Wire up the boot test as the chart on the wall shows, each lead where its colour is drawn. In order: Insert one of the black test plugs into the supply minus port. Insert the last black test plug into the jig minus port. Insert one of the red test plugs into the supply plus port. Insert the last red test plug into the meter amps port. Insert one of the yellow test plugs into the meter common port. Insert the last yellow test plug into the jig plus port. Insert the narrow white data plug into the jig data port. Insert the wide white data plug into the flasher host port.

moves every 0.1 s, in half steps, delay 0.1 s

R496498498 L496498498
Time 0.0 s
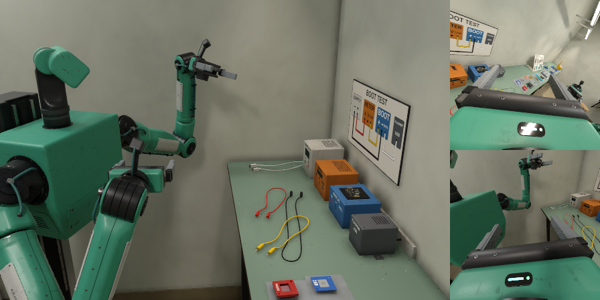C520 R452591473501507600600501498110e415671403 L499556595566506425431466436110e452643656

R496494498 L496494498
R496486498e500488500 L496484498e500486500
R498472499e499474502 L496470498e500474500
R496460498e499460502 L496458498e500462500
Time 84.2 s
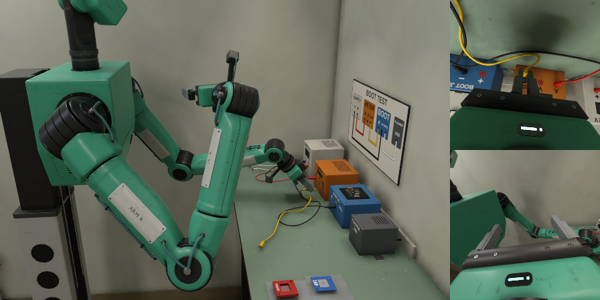C520 R487554511462507592593501538110e480634432 L580670593565575505493500600009e456649609

hold
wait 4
L500496503
L504494505
L506494508
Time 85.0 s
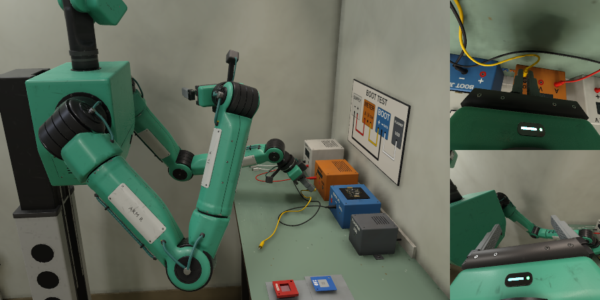C520 R487554511462507592593501538110e480634432 L581669593566575505493500600009e457649609

L506494508
L506494508
L508494506
L508496504
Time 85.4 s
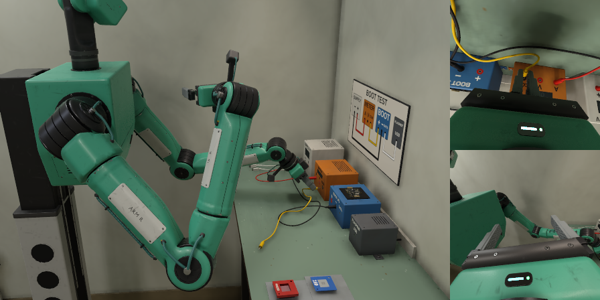C520 R487554511462507592593501538110e480634432 L583669595566575505493500600009e458647610

L508498501
L510498500
L511496501
L513498503
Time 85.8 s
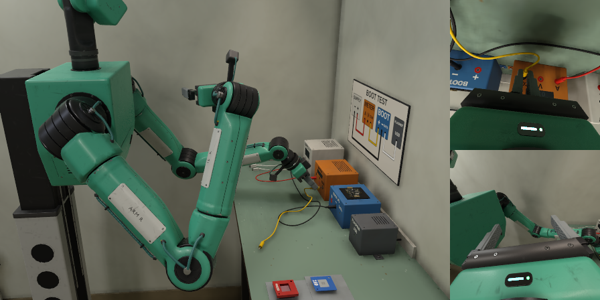C520 R486554511462507592593501538110e480634432 L585668595565576505493500600009e460646609

L513498503
L514498501
L515498503
L518498503
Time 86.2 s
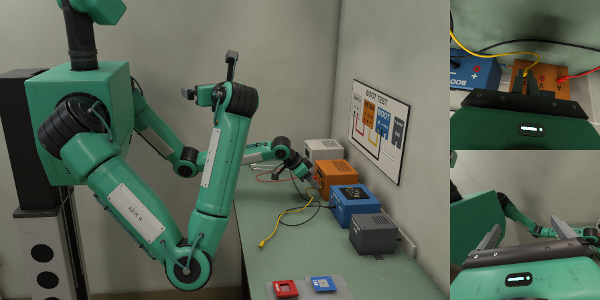C520 R486554511462507592593501538110e480634432 L586668595564576505493500600009e462645608

L521500504
L524500504
L527500504
L527500504
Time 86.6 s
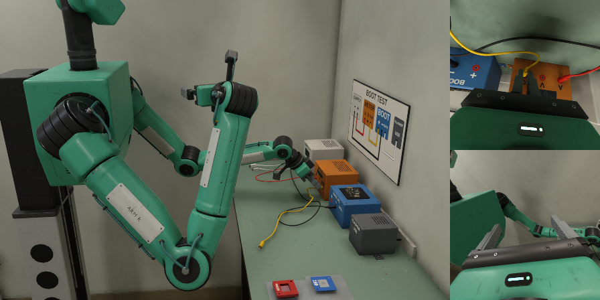C520 R486554511462507592593501538110e480634432 L587668595564577505493500600009e464644608

L501500502499500498500
L501500502499500496500
L501500502
hold
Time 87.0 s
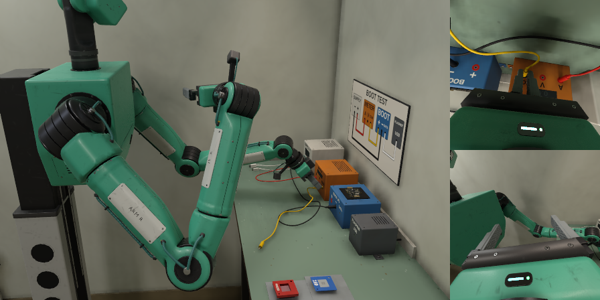C520 R487554511462507592593501538110e480634432 L587668595564577504493500600009e463644608

hold
hold
L500500503501500494500
L497500503
